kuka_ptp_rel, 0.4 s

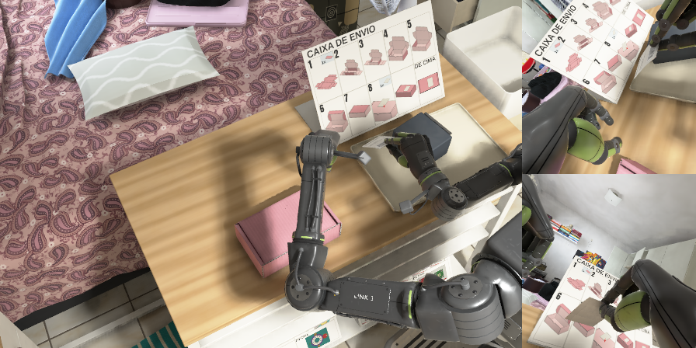R joints 38 21 -77 120 124 97 -98, 485 -60 180, 86 -11 -49, 47 -20 86, 0, tips 15 40 123, 17 49 125, 6 45 62, -10 43 56, -22 41 51. L joints 60 31 -48 93 67 -74 -5, 548 84 156, 3 -5 -100, -62 78 -6, 10, tips 16 -29 124, 15 -65 125, 6 -44 74, -10 -40 66, -21 -39 59. Torso joints 404. Base. Camera -79 714 1347, 48 -32 -81, -61 -79 -5

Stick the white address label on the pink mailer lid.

R: PTP_REL {A1 -0.03, A2 0.13, A3 0.04, A4 0.08, A5 0.03, A6 -0.04, A7 0.08}
L: PTP_REL {A1 0.06, A2 -0.10, A3 -0.06, A4 -0.02, A5 -0.09, A6 -0.04, A7 0.08}
SET_base({forward 0.0, left 110.2, turn_left -0.60})
